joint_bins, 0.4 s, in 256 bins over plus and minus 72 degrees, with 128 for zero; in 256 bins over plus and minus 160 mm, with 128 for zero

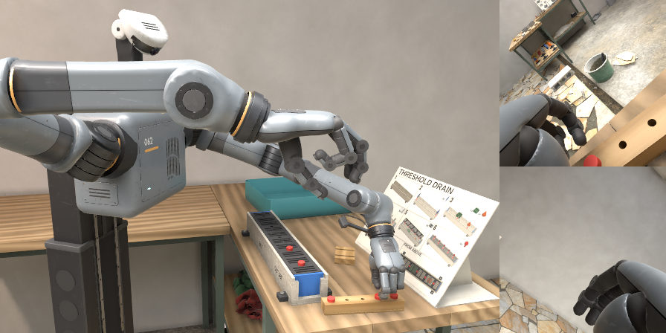R joints 51 117 -41 117 124 -24 -8, 588 -343 426, 45 22 -87, 79 37 50, 31, tips 17 23 124, 26 71 124, 6 70 124, -13 40 66. L joints 57 38 -60 70 91 -50 -37, 671 81 42, 1 -3 -100, -40 92 -3, 15, tips 17 -24 108, 26 -68 109, 6 -44 74, -13 -41 66. Torso joints 686. Base. Camera 645 -904 565, -30 93 -21, 95 30 0

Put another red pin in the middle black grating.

128 128 128 128 128 128 128 83 128 128 128 128 128 128 128 128 128 128 128 128 127 127 128 126 128 130 126 41 128 128 128 128 128 128 128 128 128 128 128 128 128 128 128 128
